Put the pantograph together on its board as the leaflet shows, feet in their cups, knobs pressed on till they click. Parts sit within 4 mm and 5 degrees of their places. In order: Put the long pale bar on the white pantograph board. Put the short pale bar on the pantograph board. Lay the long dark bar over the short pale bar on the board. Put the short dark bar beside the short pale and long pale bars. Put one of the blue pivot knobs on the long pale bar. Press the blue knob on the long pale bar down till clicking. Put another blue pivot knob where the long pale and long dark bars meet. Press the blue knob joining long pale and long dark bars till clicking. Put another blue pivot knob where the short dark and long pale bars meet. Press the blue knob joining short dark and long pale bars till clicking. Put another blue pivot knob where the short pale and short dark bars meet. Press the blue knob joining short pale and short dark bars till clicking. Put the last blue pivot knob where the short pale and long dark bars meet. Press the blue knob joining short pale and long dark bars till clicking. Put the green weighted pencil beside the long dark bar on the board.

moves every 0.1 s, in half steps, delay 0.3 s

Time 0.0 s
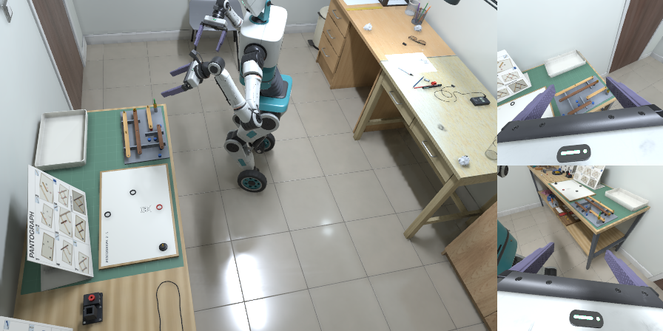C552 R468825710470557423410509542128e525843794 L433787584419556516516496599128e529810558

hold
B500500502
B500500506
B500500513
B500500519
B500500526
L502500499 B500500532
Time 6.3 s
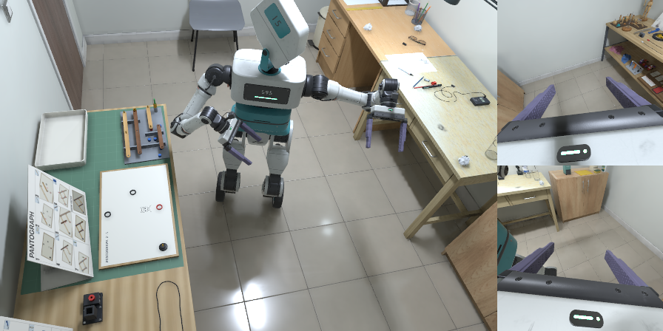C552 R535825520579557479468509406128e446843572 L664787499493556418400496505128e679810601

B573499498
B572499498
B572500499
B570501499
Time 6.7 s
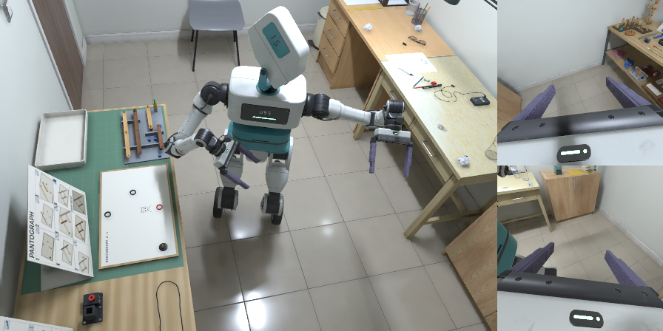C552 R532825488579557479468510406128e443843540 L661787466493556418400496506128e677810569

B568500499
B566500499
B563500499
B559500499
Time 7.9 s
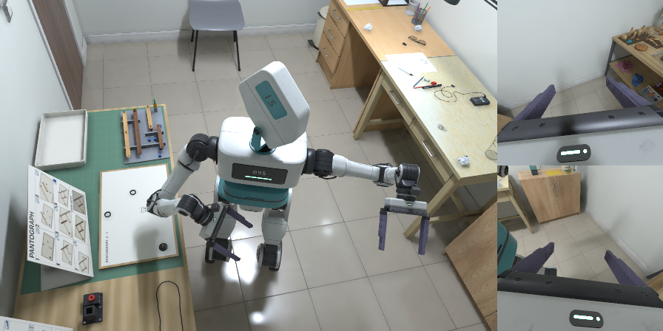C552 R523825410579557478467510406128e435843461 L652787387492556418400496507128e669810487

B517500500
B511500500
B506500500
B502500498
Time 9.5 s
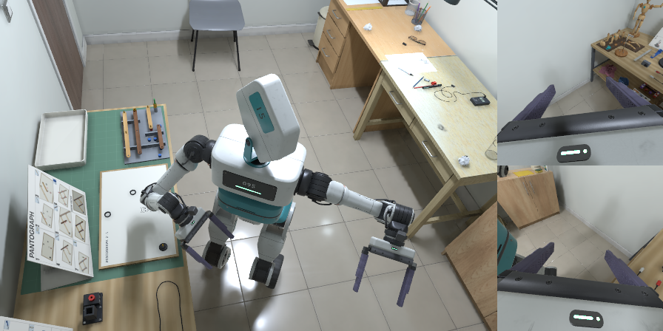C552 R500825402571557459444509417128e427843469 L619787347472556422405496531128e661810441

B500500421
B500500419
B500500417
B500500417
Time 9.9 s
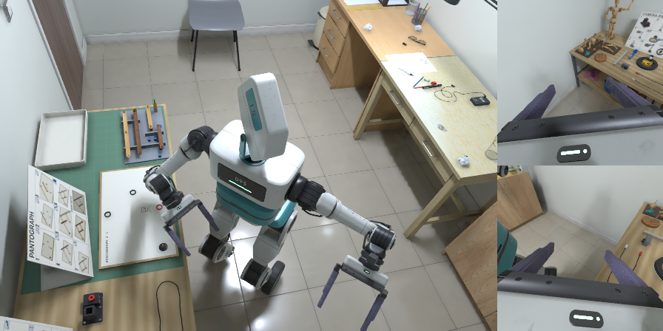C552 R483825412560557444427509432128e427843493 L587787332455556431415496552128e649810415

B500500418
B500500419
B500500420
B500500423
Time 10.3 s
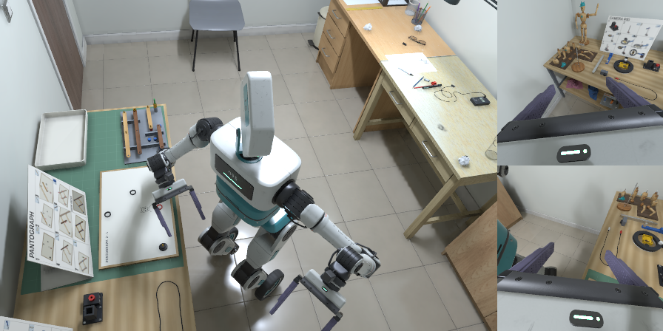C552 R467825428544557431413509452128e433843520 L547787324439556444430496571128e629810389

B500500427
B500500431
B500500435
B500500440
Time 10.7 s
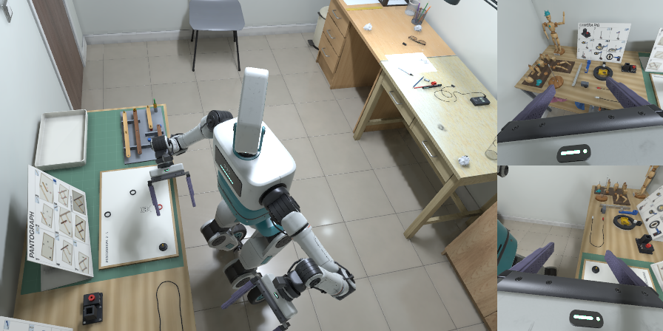C552 R456825445526557422404509474128e445843544 L509787326428556460449496586128e603810369

B500500446
B500500453
L502500499 B500500460
B500500467
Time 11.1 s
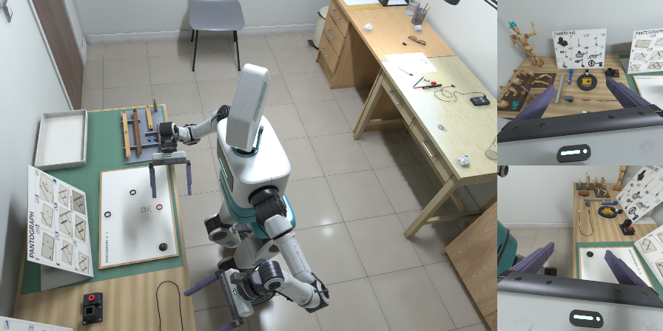C552 R450825461511557419401509493128e459843560 L479787334421556475467496594128e579810358

B500500475
L502500499 B500500482
R500500497 L504500499 B500500490
hold
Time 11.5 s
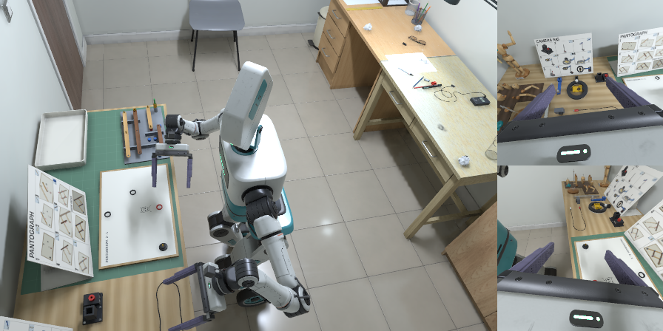C552 R448825471501557418401509505128e469843569 L463787341419556484478496597128e563810353

hold
hold
hold
R493502510503500500460
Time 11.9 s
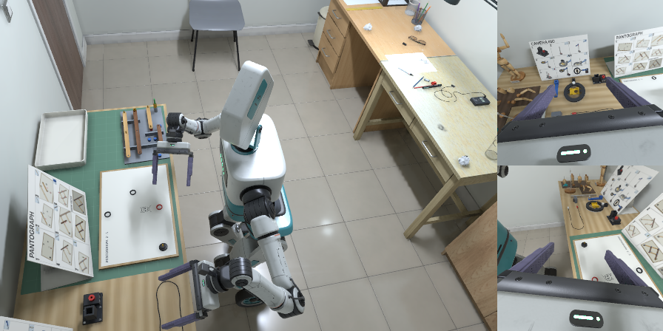C552 R448825473499557418401509507128e472843571 L460787343418556486480496598128e558810353

R485506524506498501460
R476512541511496502460
R467518555517496502500
R454522572521494504460
R449524584525492503460
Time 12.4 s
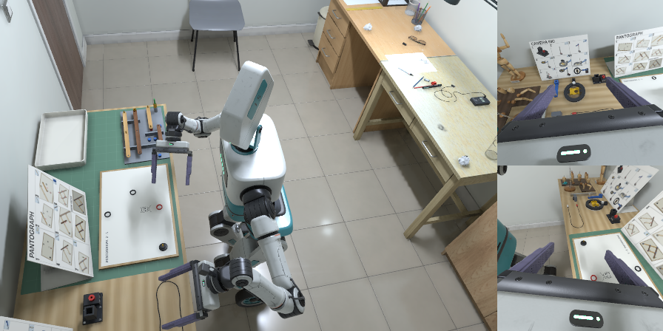C552 R446825475500559419401509507128e472842573 L460787343418556486480496598128e559810353

R445526592527492502460e487444552
R443526594526494505500e491440554
R444528595526494505500e494436552
R444526595528492504500e493432548
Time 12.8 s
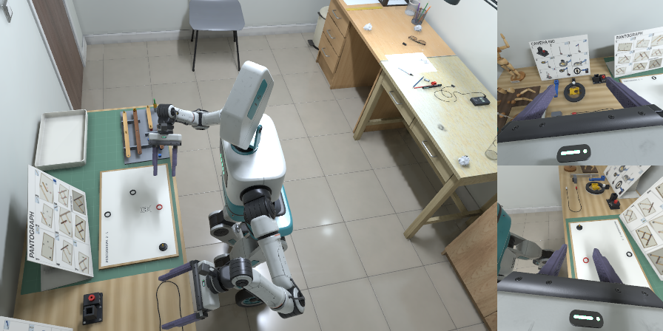C552 R437830490502570429400506503055e469835581 L460787343418556486480496598128e559810353

R441526598528492504500e492434539
R441526595526494505500e492442529
R441524595526494505500e494452522
R443524596526494505500e491454514
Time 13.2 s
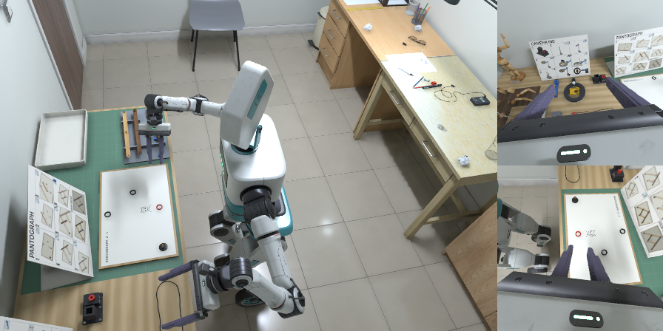C552 R425836511503583444400503498035e468821592 L460787343418556486480496598128e559810353

R443524596529494505500e488462507
R441524595529492505500e486466501
R441524595526492505500e483468498
R440522596526494505500
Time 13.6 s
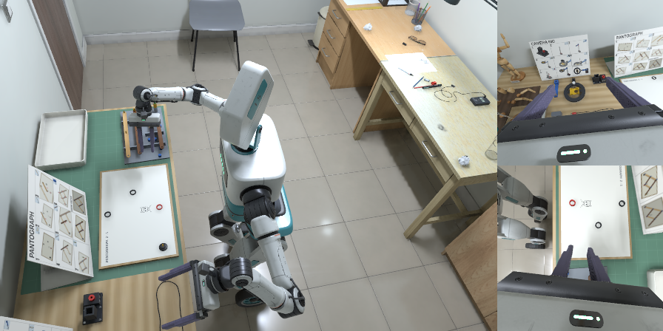C552 R412841532503592461400500493035e466810597 L460787343418556486480496598128e559810353

R441522598528494507500
R441522595529492505500
R440522596529492505500
R439522594528492507500
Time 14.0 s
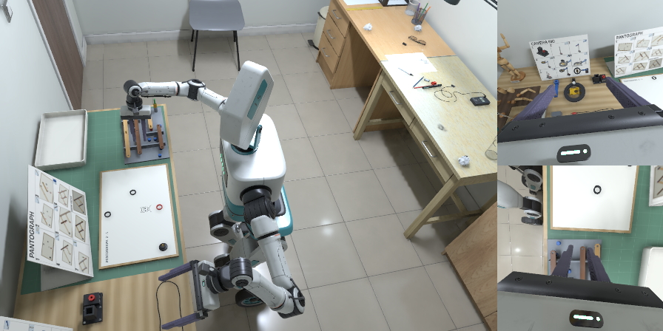C552 R399846553502598481401499488035e462804596 L460787343418556486480496598128e559810353

R439524594528492507500
R439524592526492505500
R443524584525494506500
R450526573522494506500
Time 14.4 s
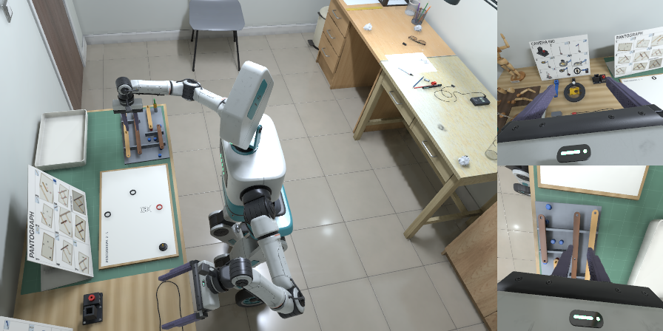C552 R386851574499600501402499481035e458801592 L460787343418556486480496598128e559810353

R463528553518494504500
R475528534512496503500
R485524514
R494518502502500503500
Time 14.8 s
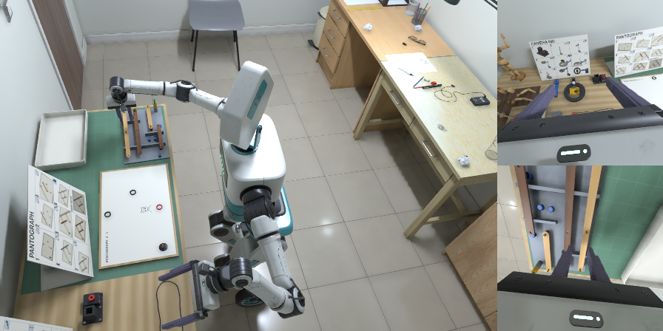C552 R374856593496598518403500476035e452798586 L460787343418556486480496598128e559810353

R497510500
hold
hold
hold
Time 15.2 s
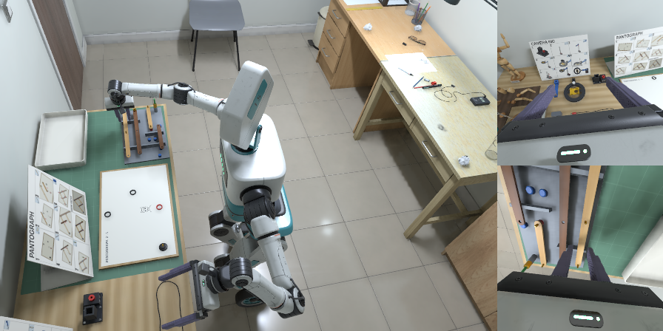C552 R371861597494597523403500475035e450799583 L460787343418556486480496598128e559810353

hold
R499510496
R498522491499498498500
R498534491
R499538496
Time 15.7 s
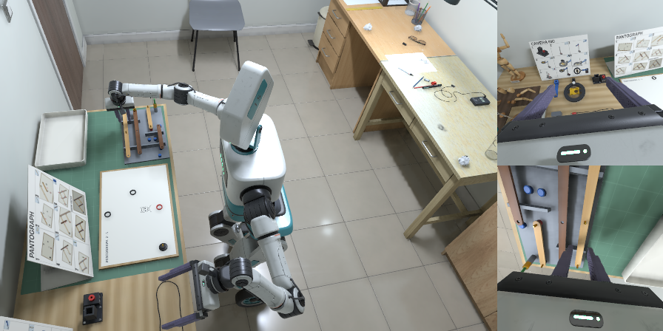C552 R371862597494597524403500475035e450800584 L460787343418556486480496598128e559810353

R500532500
R500522500
hold
R500504500
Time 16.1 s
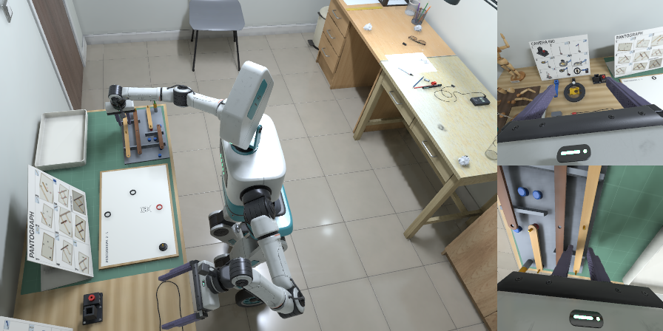C552 R371868596494597523403501474035e450802582 L460787343418556486480496598128e559810353

R500500500500500500464
hold
hold
hold
hold
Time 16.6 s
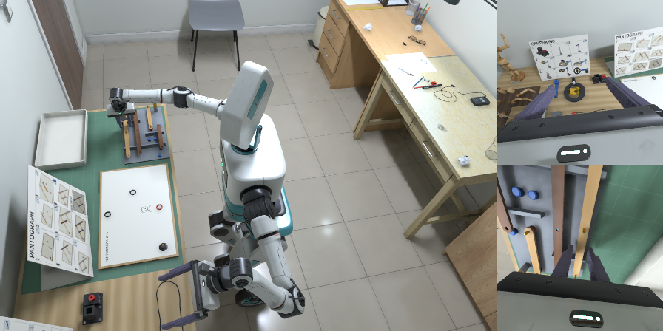C552 R371871596494597523403501474035e450803582 L460787343418556486480496598128e559810353

hold
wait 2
R500488500
R500476497
R504466485500498500500
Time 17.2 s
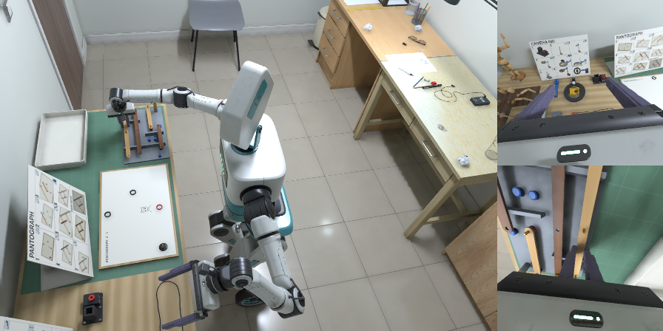C552 R371871596494597523403501474019e450803582 L460787343418556486480496598128e559810353

R505466466500494500500
R510470440500490500500
R514480419499488498500
R517490404499484498500
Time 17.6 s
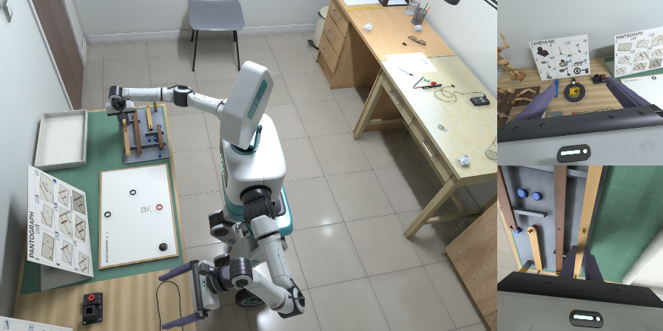C552 R371867595494597523404500473019e450802583 L460787343418556486480496598128e559810353

R517496397499482498500
R517500394500484500500
R517500394500484500500e489518476
R517500394499482498500
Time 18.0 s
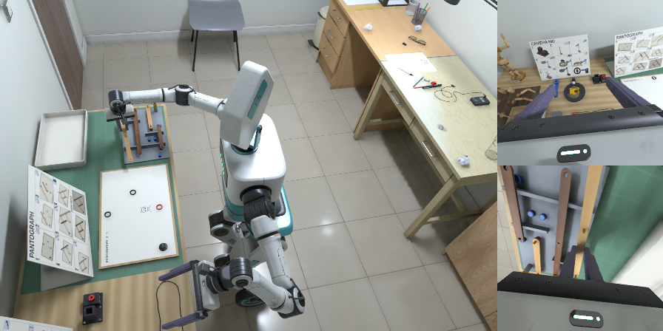C552 R374862578492597523407500464019e451802584 L460787343418556486480496598128e559810353

R517502394499482498500
R517500394500484500500
R517500394498484501500
R516500395497482500500
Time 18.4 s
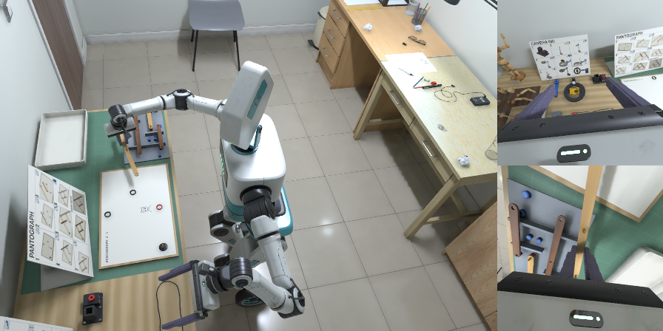C552 R378862555489597522412501453019e449806579 L460787343419556486480496598128e559810353

R517500397499482498500
R519500395500484500500
R517502394500484500500e483510438
R517500394500482500500e484510432
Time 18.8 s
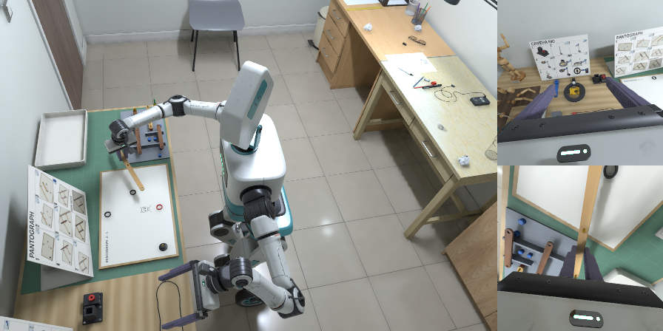C552 R382862532486597520419500442019e445807571 L460787343419556486480496598128e559810353

R517502394499482498500
R516500395498482501500
R516500395498482501500
R519500395498484501500
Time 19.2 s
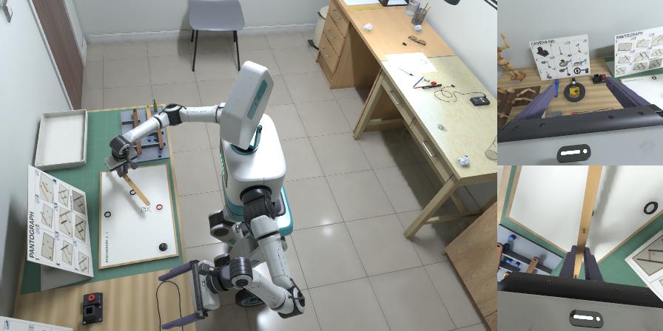C552 R386862509484597518427501432019e441809557 L460787343419556486480496598128e559810353

R517500394500484500500
R517500394500482500500e505494414
R517502397498482501500e509496416
R517508407498484501500
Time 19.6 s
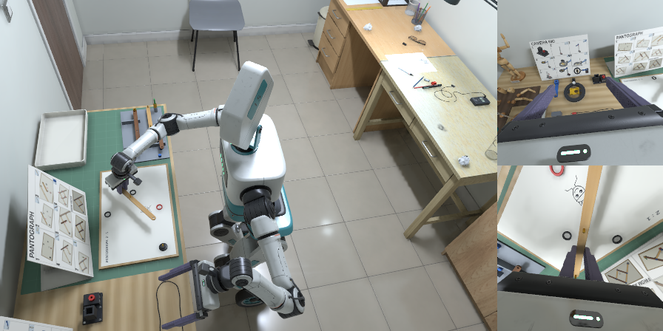C552 R390862486482597515436500423019e439808541 L460787343419556486480496598128e559810353

R512510420498488501500
R509512443498490501500
R505516464
R502518483
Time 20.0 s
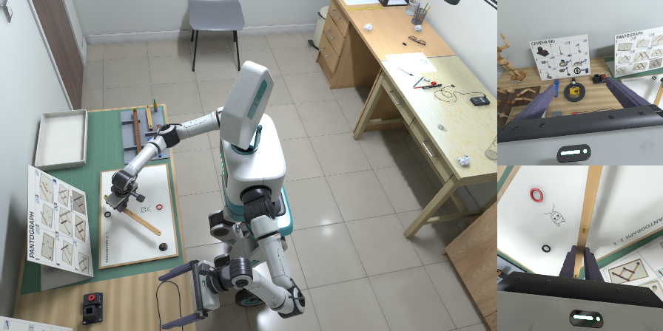C552 R394863464480597513447500415019e441806522 L460787343419556486480496598128e559810353

R501516494499498498500
R500508500
R500502500500500500500
hold
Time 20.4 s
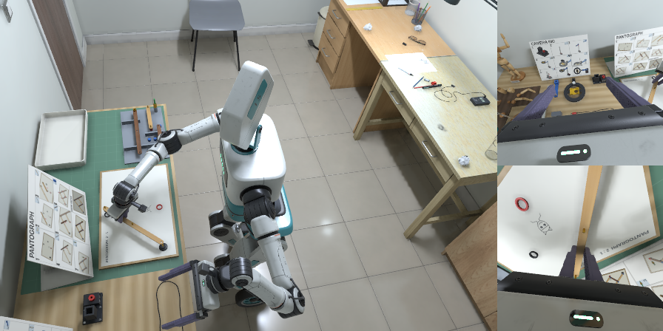C552 R395866455479597512451500413019e443806515 L460787343419556486480496598128e559810353

hold
R503504498502500499500
R505510496503498498500
R502514496
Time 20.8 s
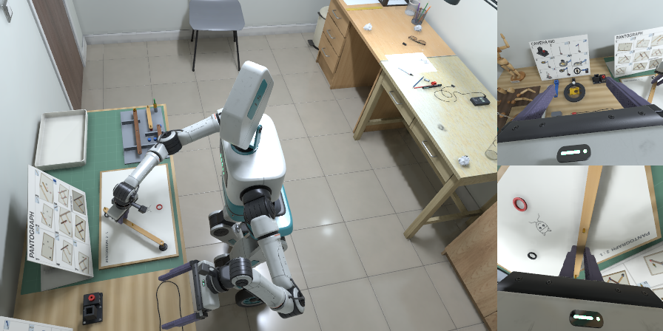C552 R395867455479597512451500413019e443806515 L460787343418556486480496598128e559810353

R499516498
R498518501
R500518503501500502500
R498516501
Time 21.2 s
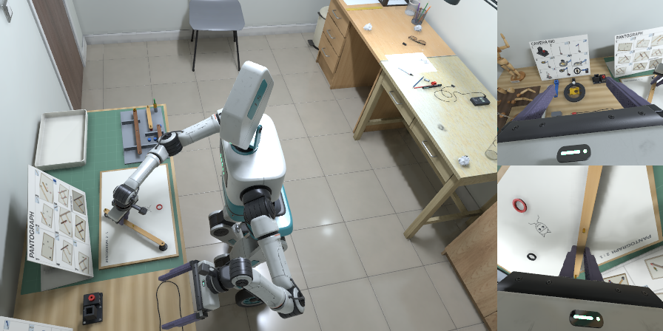C552 R396869454480597513452502412019e444806513 L460787343418556486480496598128e559810353

R498514501
hold
hold
R498504501
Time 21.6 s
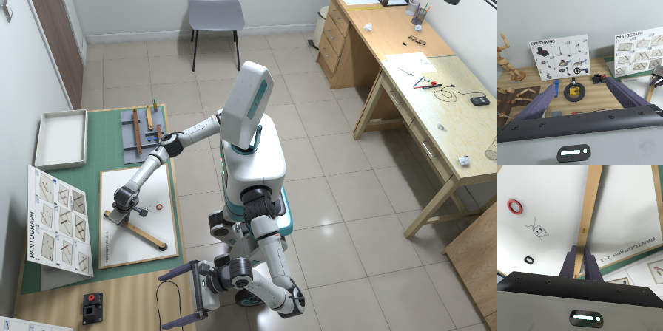C552 R396873454480597513452502413019e444808512 L460787343418556486480496598128e559810353

R498496501
R498486501
R498476501
R498478501
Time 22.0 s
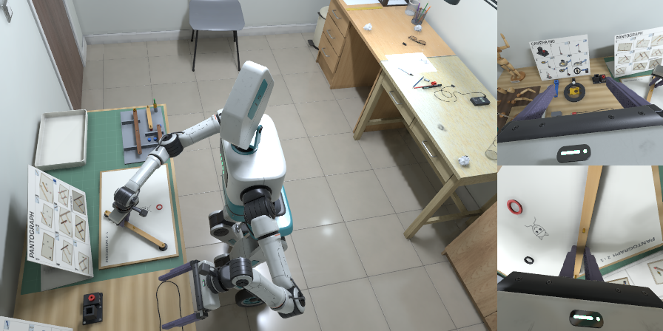C552 R396873454480597513452502413019e444808512 L460787343418556486480496598128e559810353

R498486501
hold
hold
hold
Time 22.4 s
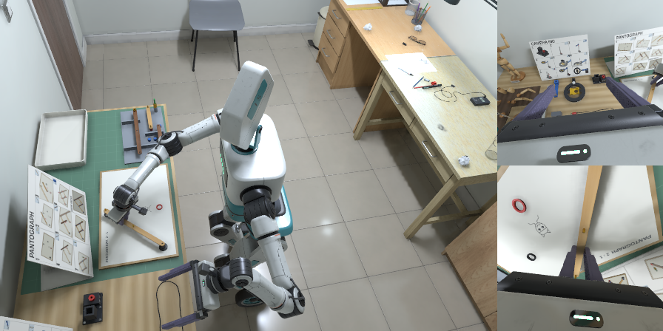C552 R396869455480597513452502412019e444806513 L460787343418556486480496598128e559810353

R502506499
R502514499502500499500
R500518500
R498518501
R500518500
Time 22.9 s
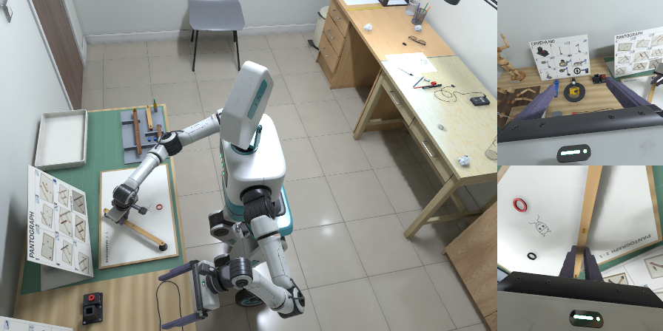C552 R396869454480597513452502412019e444806513 L460787343418556486480496598128e559810353

R500516500
hold
hold
hold
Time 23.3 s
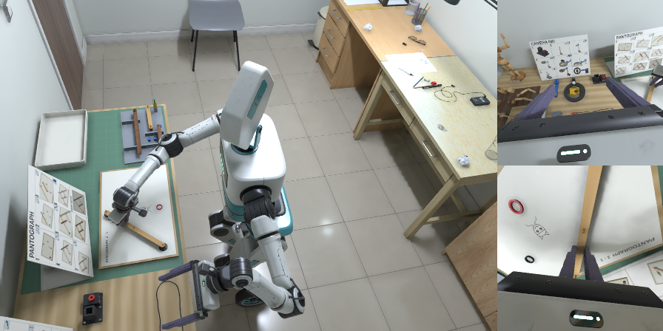C552 R396873454480597514452503413019e444807512 L460787343418556486480496598128e559810353

R498502501
R500494500
R500484500
R500476500
R500478500
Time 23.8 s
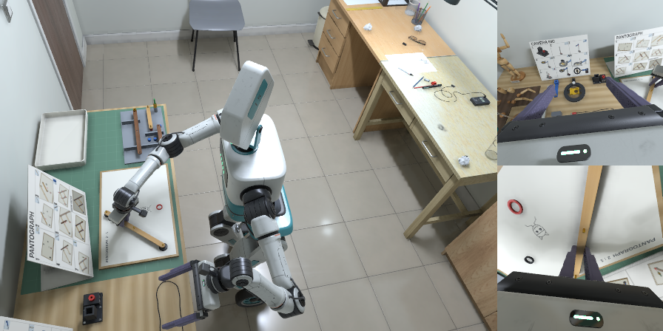C552 R396873454480597514452503413019e444807512 L460787343418556486480496598128e559810353

R500486500
R500494500
R500498500
hold
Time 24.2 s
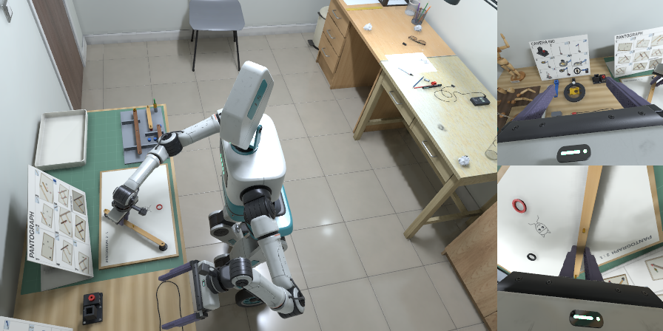C552 R396869454480597514452503412019e444805512 L460787343418556486480496598128e559810353

hold
R500508500
R500516500e506514501
R502520499
R500518500
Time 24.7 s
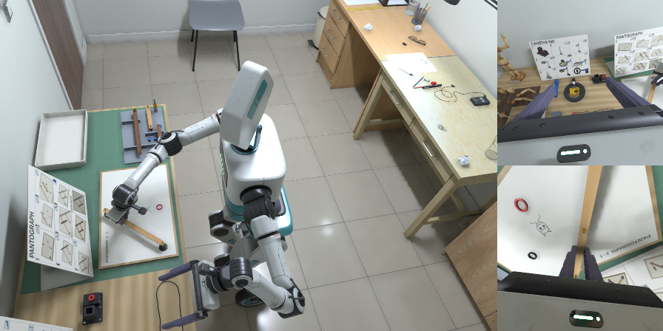C552 R396868454480597514452503412019e444805512 L460787343418556486480496598128e559810353

R500518500
R500516500
R498510501
hold
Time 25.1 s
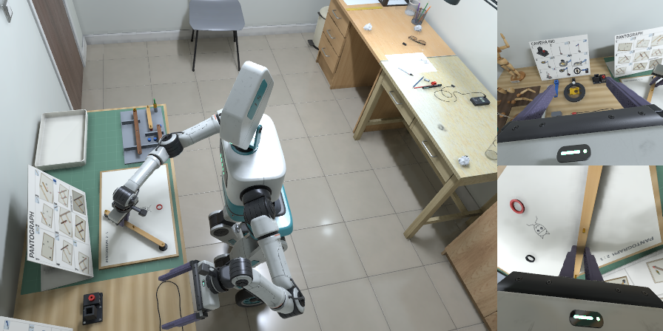C552 R396872454480597514452503412019e444807512 L460787343418556486480496598128e559810353

R498508501500500500500
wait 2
R498502501
R498494501
R500484500
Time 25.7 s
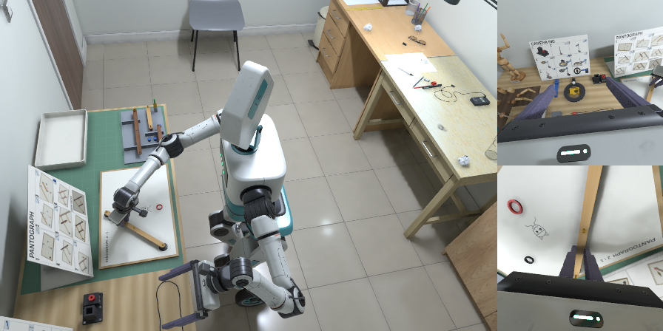C552 R396873454480597514452502412019e445808512 L460787343418556486480496598128e559810353

R500476500
R500480500
R500486500
R500492500
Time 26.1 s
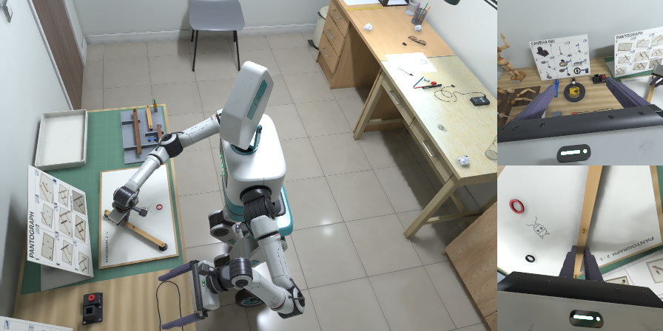C552 R396870454480597514452502412019e444807512 L460787343418556486480496598128e559810353

hold
hold
R500506500
R500514500
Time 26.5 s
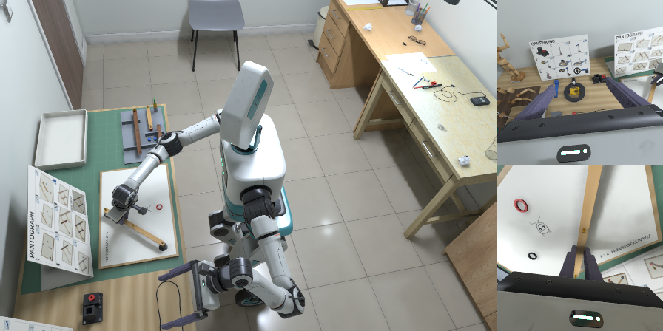C552 R396868454480597514452502412019e444806512 L460787343418556486480496598128e559810353

R500520500
R500520500
R498518501
R498516501
hold
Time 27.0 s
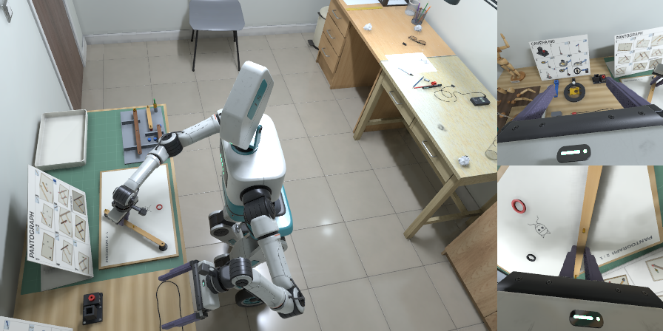C552 R396870454480597514452502413019e444807512 L460787343418556486480496598128e559810353

hold
hold
R498508501500500500517
hold
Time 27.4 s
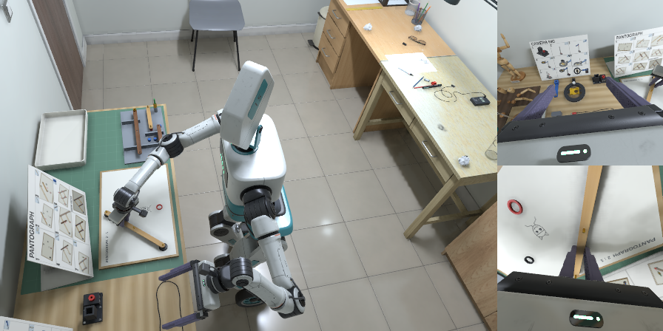C552 R396873454480597514451502413019e445807512 L460787343418556486480496598128e559810353

hold
hold
R502492499
R502480499
R499468508500502500500
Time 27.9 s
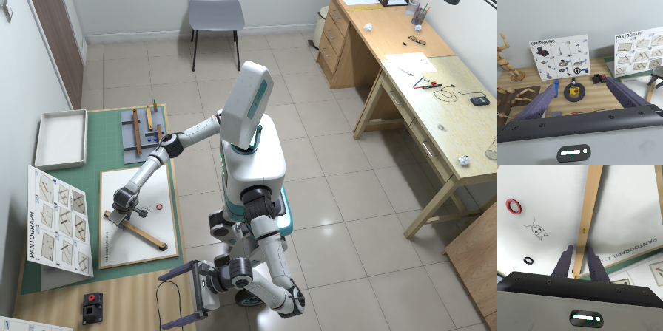C552 R396874455480597514451502413036e445808512 L460787343419556486480496598128e559810353

R499460526500504500500
R502462552500508500500
R502470579501512502500e482512572
R503480596503514500500e485508592
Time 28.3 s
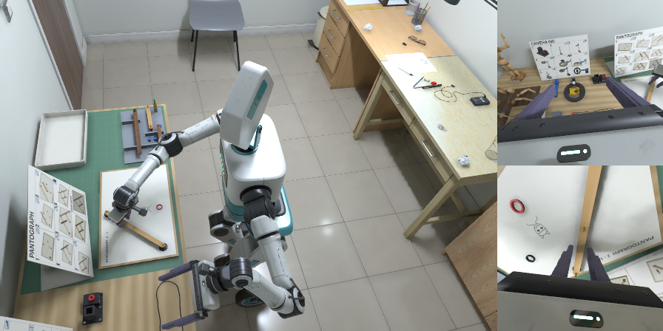C552 R396870455480597514451502413036e444806513 L460787343418556486480496598128e559810353

R503488606503516500500e486498601
R503494610503516500500e490488603
R505498612503516500500e496482604
R502498612502516499500e501472600
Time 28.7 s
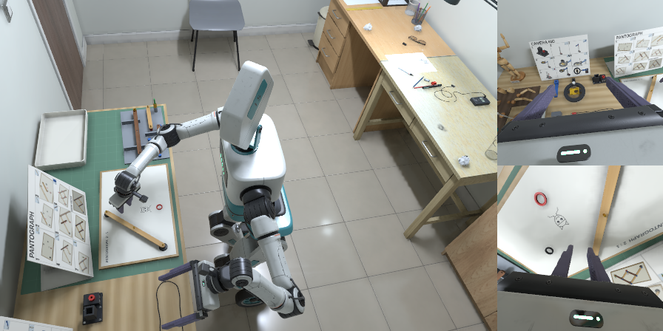C552 R396863470480597516445502417036e440807528 L460787343418556486480496598128e559810353

R502498612502518499500e510480596
R503498610503518500500e518490589
R505498609503516500500
R503498610503516500500
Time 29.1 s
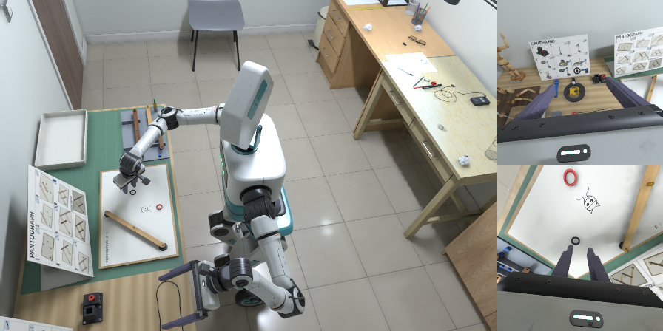C552 R396862495481596519435502424036e438803551 L460787343418556486480496598128e559810353

R502498612503516500500
R503498610501516502500
R503496610501516502500
R503498610503516500500
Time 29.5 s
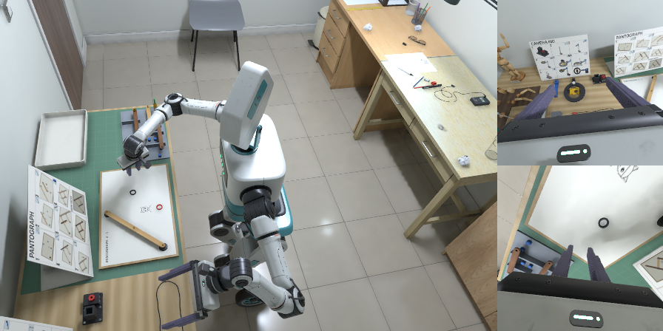C552 R397861519482596522426502433036e443802570 L460787343418556486480496598128e559810353

R503498610503518500500
R503498610503518500500
R502496609501516502500
R502496609501516502500
